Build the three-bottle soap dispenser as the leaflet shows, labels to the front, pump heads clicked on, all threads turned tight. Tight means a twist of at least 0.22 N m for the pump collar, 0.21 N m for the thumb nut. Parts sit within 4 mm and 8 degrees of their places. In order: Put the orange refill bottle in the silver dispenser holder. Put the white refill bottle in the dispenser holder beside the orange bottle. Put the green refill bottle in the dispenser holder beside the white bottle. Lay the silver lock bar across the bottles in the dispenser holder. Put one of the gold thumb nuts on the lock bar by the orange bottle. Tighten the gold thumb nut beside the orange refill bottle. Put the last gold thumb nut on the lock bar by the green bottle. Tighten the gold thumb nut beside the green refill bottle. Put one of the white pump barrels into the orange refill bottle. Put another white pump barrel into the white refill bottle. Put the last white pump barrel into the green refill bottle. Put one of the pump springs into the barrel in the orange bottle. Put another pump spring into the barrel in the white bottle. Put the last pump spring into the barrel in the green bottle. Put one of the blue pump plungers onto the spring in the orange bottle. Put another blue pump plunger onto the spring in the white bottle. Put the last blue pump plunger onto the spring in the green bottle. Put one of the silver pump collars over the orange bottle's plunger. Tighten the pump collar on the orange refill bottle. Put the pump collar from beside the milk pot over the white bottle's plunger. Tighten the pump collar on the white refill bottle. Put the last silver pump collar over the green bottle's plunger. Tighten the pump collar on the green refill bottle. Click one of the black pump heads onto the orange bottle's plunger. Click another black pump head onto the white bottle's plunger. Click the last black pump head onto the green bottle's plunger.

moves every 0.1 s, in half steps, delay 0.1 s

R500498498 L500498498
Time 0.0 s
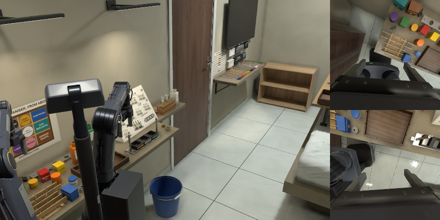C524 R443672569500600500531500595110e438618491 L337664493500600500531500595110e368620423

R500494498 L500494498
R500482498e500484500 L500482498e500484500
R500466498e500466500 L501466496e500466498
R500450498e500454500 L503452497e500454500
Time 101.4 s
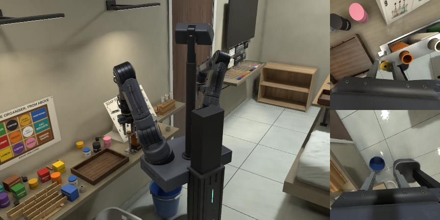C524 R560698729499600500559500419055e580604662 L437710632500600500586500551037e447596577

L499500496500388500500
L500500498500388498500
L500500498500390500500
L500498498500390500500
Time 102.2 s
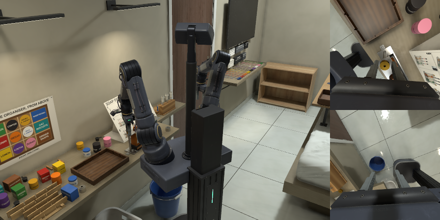C524 R560698729499600500559500419055e580604662 L437710632500600500465500594037e454595581

L498500498500500500463
hold
hold
hold
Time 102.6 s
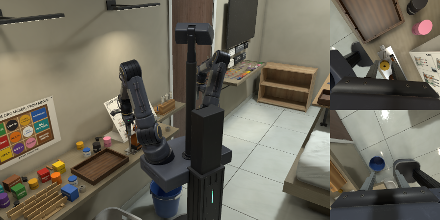C524 R560698729499600500559500419055e580604662 L437710632500600500464500593037e454595581

hold
hold
hold
hold
L500498498502522500500
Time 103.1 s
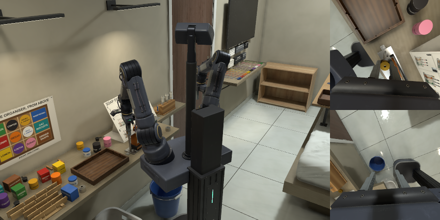C524 R560698729499600500559500419055e580604662 L437710632500600499464501593025e454595581

L500498498502564500500
L500498498502598500500
L500498498502612500500
L500498498502614498500
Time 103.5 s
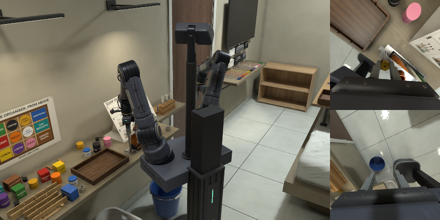C524 R560698729499600500559500419055e580604662 L437710632500600500512500599025e452595580

L500498498502616498500
L500498498502616498500
L500498498500616500500
L500498498500614500500
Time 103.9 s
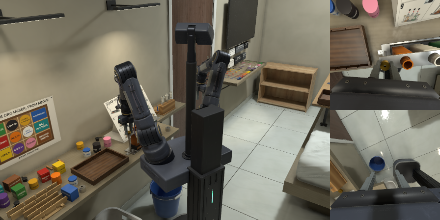C524 R560698729499600500559500419055e580604662 L437710632500600500581500559025e448596578

L498498498500614498500
L498498498500616498500
L498498498500616498500
L498498498502618498500
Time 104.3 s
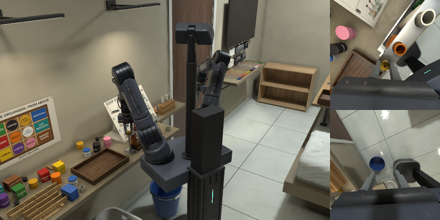C524 R560698729499600500559500419055e580604662 L437710632500600500599500483025e445597577

L498498498502618498500
L498498498500616500500
L497498497500616500500
L497498497500616500500e495504497
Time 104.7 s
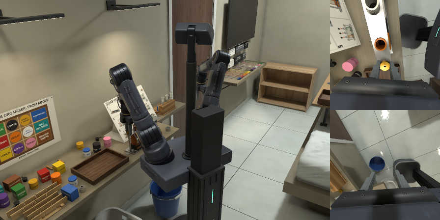C524 R560698729499600500559500419055e580604662 L437710632500600500555500416025e442598575

L497498497500618500500
L497498497500614500500
L497498497500612500500
L496498499500590500500
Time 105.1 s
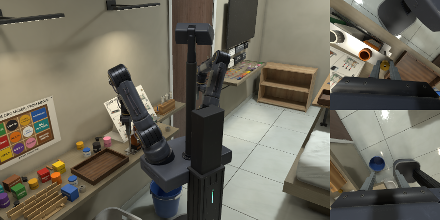C524 R560698729499600500559500419055e580604662 L437710632500600500477500403025e440599574

L496498499500550500500
L496498499500516500500
hold
hold
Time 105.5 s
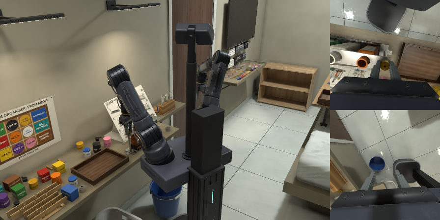C524 R560698729499600500559500419055e580604662 L437710632500600500448500414025e439599574

L496498499502510500500
L496498499502518500500
L498498500502514500500
hold
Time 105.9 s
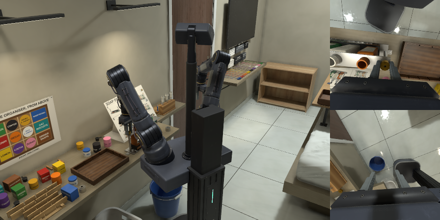C524 R560698729499600500559500419055e580604662 L437710632500600500442500418025e439599574

hold
L500500498500500500500
hold
hold
hold
L498500498500500500515
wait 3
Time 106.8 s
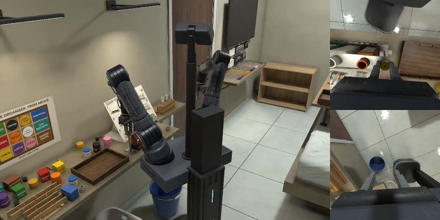C524 R560698729499600500559500419055e580604661 L437710632501600500441500419025e439599574

hold
hold
L500494498
L500482498
L500474498502502500500
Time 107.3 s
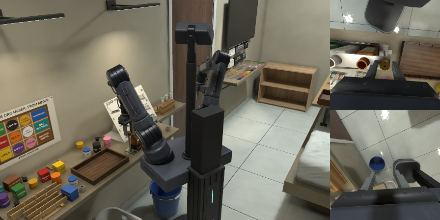C524 R560698729499600500559500419055e580604661 L437710632501600500441500419040e439599574

L500470498
L498470498
L500466500
L500464498
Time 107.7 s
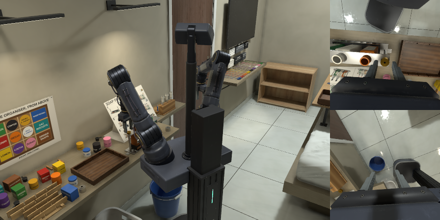C524 R560698729499600500559500419055e580604661 L437705632500600501441501419040e441598569

L500462498
L500468498
L500482498
hold
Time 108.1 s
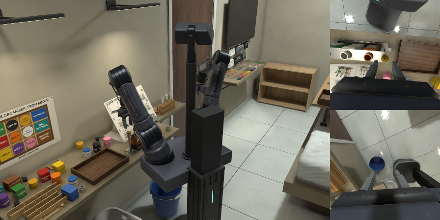C524 R560698729499600500559500419055e580604661 L437697632500600501441501419040e443598565

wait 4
L500500498
hold
hold
hold
B493498500
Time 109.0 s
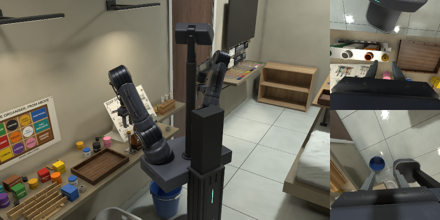C524 R560698729499600500559500419055e580604661 L437697632500600500441501419040e443598565

B482493500
B471489500
L508496493 B470489500
B480493500
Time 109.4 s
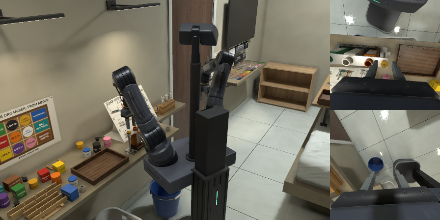C524 R567698723499600500559500419055e585604657 L444697627500600500441501419040e449597561

B493496500
B503493500
B506487500
B508479500
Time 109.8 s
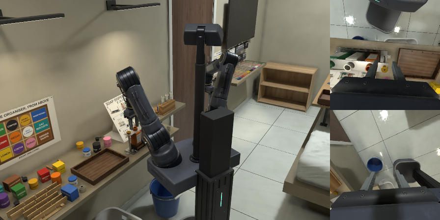C524 R569698723500600500559500419055e590604655 L447697626501600501441501419040e453598559

B510472500
B513466500
B515460500
B517454500
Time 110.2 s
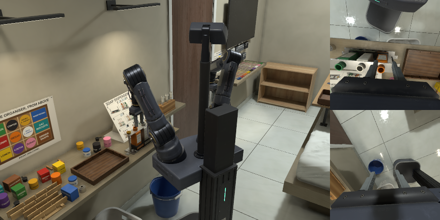C524 R578698733500600500559500419055e597604664 L455697636501600501441501419040e460598568

B519449500
B521444500
B523439500
B524437500
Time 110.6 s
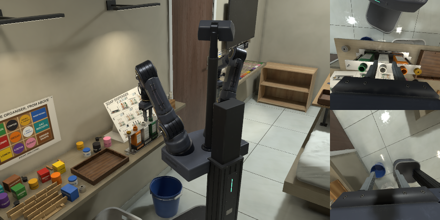C524 R591698752500600500559500419055e610604682 L469697655500600500441501419040e473598586

B525432500
B526429501
B527428501
B528428500
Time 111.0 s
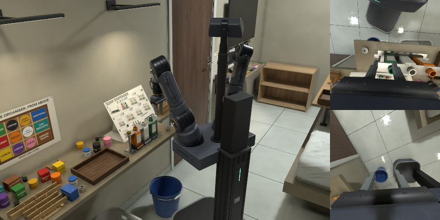C524 R608698776499600500559500419055e626604705 L486697679500600500441501419040e490598609

B527427500
B526429500
B526431500
B526430500
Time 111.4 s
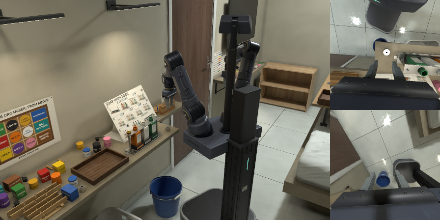C524 R627698801499600500559500419055e645604731 L504697704500600500441501419040e508598634

B524435500
B523438500
B523441500
B520447500
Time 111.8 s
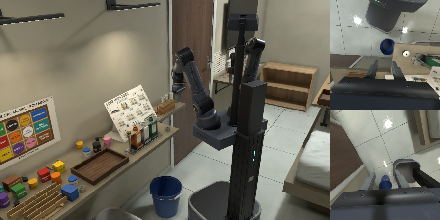C524 R644698824499600500559500419055e662604755 L521697728500600500441500419040e525598658

B518450500
B516457500
B514464500
B512469500
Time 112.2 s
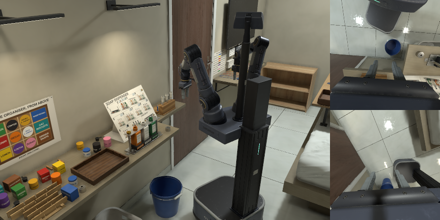C524 R656698841499600500559500419055e675604772 L533697744500600500441500419040e538598675

B509476500
B506483500
B503490500
B504497500
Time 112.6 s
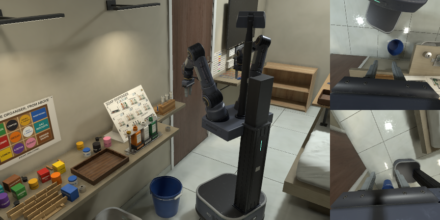C524 R661698849499600500559500419055e681604781 L539697752500600500441500419040e545598685

B513504500
B528511500
B540515500
B544516500
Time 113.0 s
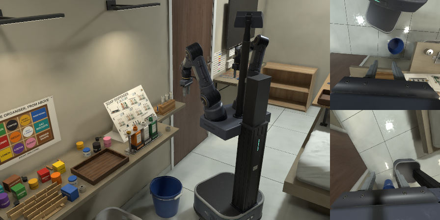C524 R656698853499600500559501419055e677604785 L533697756500600501441501419040e541598689

B537513500
B522508500
hold
hold
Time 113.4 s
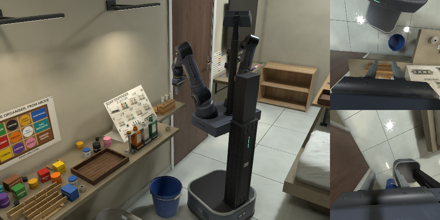C524 R643698862500600500559500419055e665604795 L521697766501600500441501419040e528598698

hold
hold
hold
hold
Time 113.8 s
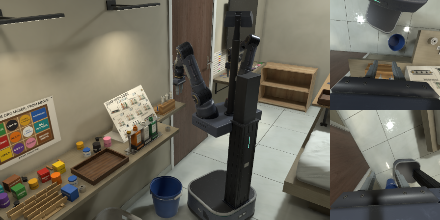C524 R644698862499600500559500419055e665604795 L522697765500600500441501419040e528598698

hold
L497498497500490500504
L490500500500476500500
L482500500498456498500
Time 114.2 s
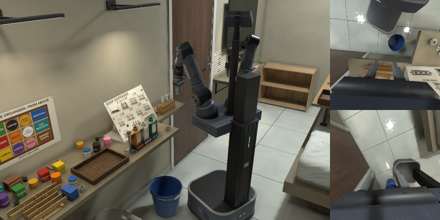C524 R644698862499600500559500419055e665604795 L522697765500600500444501417040e528598698

L475500501498436498500
L469498501499418496500
L465500501501408496500
L463500500501402496500
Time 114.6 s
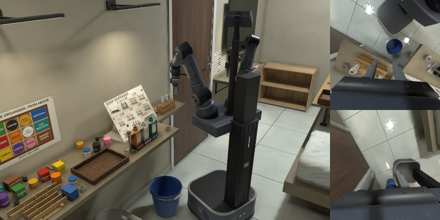C524 R644698862499600500559500419055e665604795 L516697766503600500490501401044e527598700

L463500502501404496500
L460498504501402496500
L458498503501400496500
L460498504503400497500
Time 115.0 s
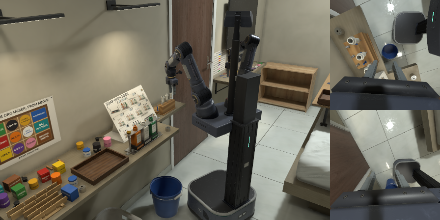C524 R644698862499600500559500419055e665604795 L508697767505600503556500417044e527598701

L460500504504402499500
L460500504504402499500
L460500504504400499500
L461498502504400499500
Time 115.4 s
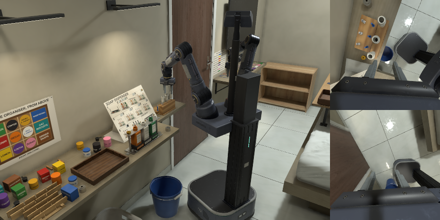C524 R644698862499600500559500419055e665604795 L500697768502600509596500473044e526598701

L459498501504402501500
L458498503504402501500
L458500503504402501500
L459500501503402503500
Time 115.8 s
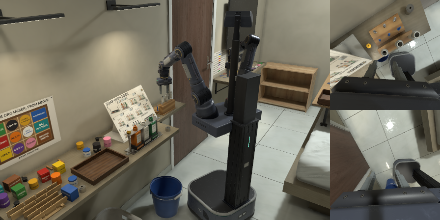C524 R644698862499600500559500419055e665604795 L491697769495599510591500541044e526598703

L457498499503402503500
L459498499503402505500
L458498497503402505500
L460500497501400504500
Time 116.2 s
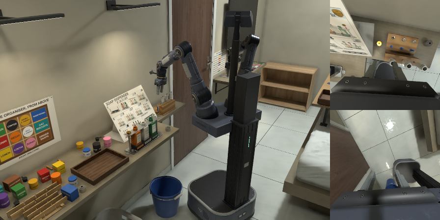C524 R644698862499600500559500419055e665604795 L482697769487599506543500590044e527598708

L460500497501402504500
L461500500501400506500
L462498498499400506500e505512562
L462498498499402504500e504516566
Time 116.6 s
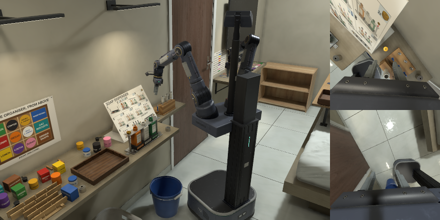C524 R644698862499600500559500419055e665604795 L474697769483598495474500597044e527600717

L464502496499404504500
L470522498499418504500
L476546497497438503500
L486572497498466502500
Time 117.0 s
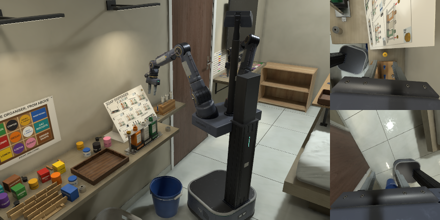C524 R644698862499600500559500419055e665604795 L467700769487598484423500563044e526604731

L497586497500486500500
L501592496
L500588498
L502574498
